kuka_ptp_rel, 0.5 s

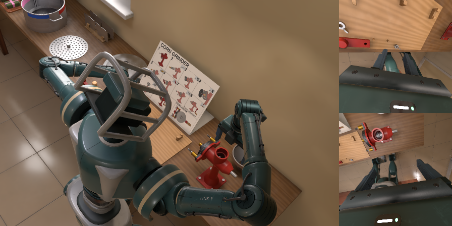R joints -15 133 42 115 136 -89 46, 340 -241 1208, 0 0 -100, 0 -100 0, 110. L joints 7 80 -23 123 94 -68 32, 327 283 906, 0 -43 -90, 2 -90 43, 44. Torso joints 424. Base. Camera -320 -521 2154, 48 43 -76, 74 -66 10

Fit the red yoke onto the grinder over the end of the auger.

L: PTP_REL {A1 -4.58, A2 8.57, A3 -3.47, A4 -1.10, A5 -14.30, A6 0.12, A7 2.07}
